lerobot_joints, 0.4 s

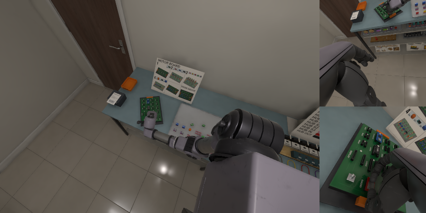R joints 2 3 69 -35 -59 84, 435 -379 30, 3 3 -100, 38 -92 -2, 4, tips 15 33 109, 22 59 110, 5 45 63, -12 43 55, -28 40 51. L joints 4 47 139 74 -100 -6, 346 280 370, -23 8 -97, -55 81 20, 96, tips 15 12 123, 26 -105 124, 5 -106 125, -16 -106 122, -40 -102 103. Torso joints 659. Base. Head -64 60. Camera 189 -60 935, 22 -45 -87, -90 -44 0
{"right_j1.pos": 1.8, "right_j2.pos": 2.6, "right_j3.pos": 69.2, "right_j4.pos": -35.0, "right_j5.pos": -59.0, "right_j6.pos": 83.9, "right_grip.pos": 4, "right_thumb_x.pos": 15.1, "right_thumb_y.pos": 32.8, "right_thumb_z.pos": 109.4, "right_index_x.pos": 21.9, "right_index_y.pos": 58.7, "right_index_z.pos": 110.1, "right_middle_x.pos": 5.0, "right_middle_y.pos": 44.6, "right_middle_z.pos": 63.2, "right_ring_x.pos": -11.8, "right_ring_y.pos": 43.0, "right_ring_z.pos": 55.2, "right_little_x.pos": -27.7, "right_little_y.pos": 40.2, "right_little_z.pos": 51.2, "left_j1.pos": 3.6, "left_j2.pos": 47.0, "left_j3.pos": 139.3, "left_j4.pos": 74.5, "left_j5.pos": -99.9, "left_j6.pos": -5.5, "left_grip.pos": 100, "left_thumb_x.pos": 15.1, "left_thumb_y.pos": 12.0, "left_thumb_z.pos": 123.1, "left_index_x.pos": 25.9, "left_index_y.pos": -105.5, "left_index_z.pos": 124.4, "left_middle_x.pos": 5.0, "left_middle_y.pos": -106.2, "left_middle_z.pos": 125.3, "left_ring_x.pos": -16.1, "left_ring_y.pos": -106.3, "left_ring_z.pos": 121.7, "left_little_x.pos": -39.7, "left_little_y.pos": -102.0, "left_little_z.pos": 103.2, "t1.pos": 658.9, "forward.pos": 0.0, "left.pos": 0.0, "turn_left.pos": 0.0, "pan.pos": -64.0, "tilt.pos": 60.1}

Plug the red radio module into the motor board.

{"right_j1.pos": 1.9, "right_j2.pos": 2.6, "right_j3.pos": 68.8, "right_j4.pos": -35.3, "right_j5.pos": -58.8, "right_j6.pos": 84.2, "right_grip.pos": 3, "right_thumb_x.pos": 15.1, "right_thumb_y.pos": 31.7, "right_thumb_z.pos": 109.4, "right_index_x.pos": 21.9, "right_index_y.pos": 59.7, "right_index_z.pos": 110.0, "right_middle_x.pos": 5.0, "right_middle_y.pos": 44.6, "right_middle_z.pos": 63.1, "right_ring_x.pos": -11.7, "right_ring_y.pos": 43.0, "right_ring_z.pos": 55.1, "right_little_x.pos": -27.6, "right_little_y.pos": 40.3, "right_little_z.pos": 51.2, "left_j1.pos": 3.6, "left_j2.pos": 46.9, "left_j3.pos": 139.3, "left_j4.pos": 74.4, "left_j5.pos": -100.0, "left_j6.pos": -5.6, "left_grip.pos": 100, "left_thumb_x.pos": 15.0, "left_thumb_y.pos": 12.0, "left_thumb_z.pos": 123.1, "left_index_x.pos": 25.9, "left_index_y.pos": -105.4, "left_index_z.pos": 124.4, "left_middle_x.pos": 5.0, "left_middle_y.pos": -106.2, "left_middle_z.pos": 125.3, "left_ring_x.pos": -16.1, "left_ring_y.pos": -106.3, "left_ring_z.pos": 121.7, "left_little_x.pos": -39.7, "left_little_y.pos": -102.0, "left_little_z.pos": 103.2, "t1.pos": 659.2, "forward.pos": 0.0, "left.pos": 0.0, "turn_left.pos": 0.0, "pan.pos": -64.0, "tilt.pos": 60.1}
